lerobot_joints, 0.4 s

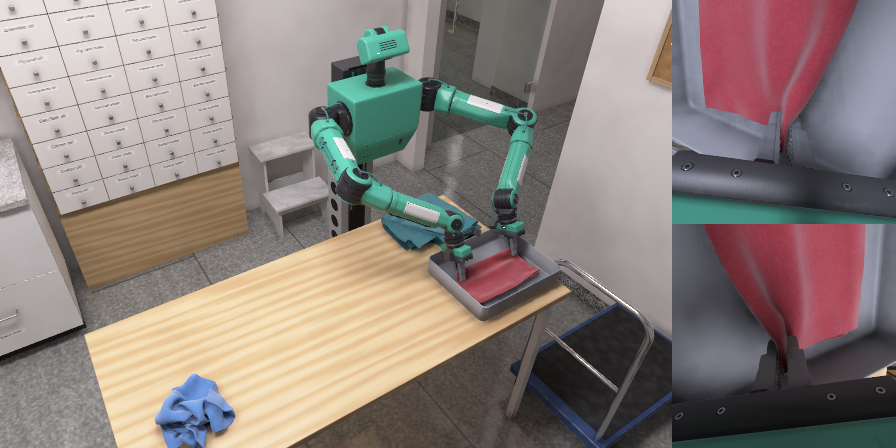R joints 89 18 -115 82 -114 56 -13, 712 -65 42, 41 1 -91, 91 0 41, 7. L joints 84 35 -107 88 -118 58 -24, 708 191 39, 40 1 -92, -92 0 -40, 8. Torso joints 649. Base. Camera 1670 -1145 1369, -68 40 -62, 52 86 -1
{"right_j1.pos": 88.7, "right_j2.pos": 18.3, "right_j3.pos": -114.9, "right_j4.pos": 82.2, "right_j5.pos": -114.1, "right_j6.pos": 55.9, "right_j7.pos": -13.2, "right_grip.pos": 7, "left_j1.pos": 83.6, "left_j2.pos": 34.6, "left_j3.pos": -106.9, "left_j4.pos": 88.2, "left_j5.pos": -118.4, "left_j6.pos": 58.0, "left_j7.pos": -23.9, "left_grip.pos": 8, "t1.pos": 648.9, "forward.pos": 0.0, "left.pos": 0.0, "turn_left.pos": 0.0}

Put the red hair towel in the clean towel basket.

{"right_j1.pos": 88.7, "right_j2.pos": 18.4, "right_j3.pos": -114.9, "right_j4.pos": 82.4, "right_j5.pos": -114.1, "right_j6.pos": 56.0, "right_j7.pos": -13.1, "right_grip.pos": 43, "left_j1.pos": 83.7, "left_j2.pos": 34.6, "left_j3.pos": -106.9, "left_j4.pos": 88.4, "left_j5.pos": -118.2, "left_j6.pos": 58.2, "left_j7.pos": -23.8, "left_grip.pos": 44, "t1.pos": 648.8, "forward.pos": 0.1, "left.pos": 0.2, "turn_left.pos": 0.0}
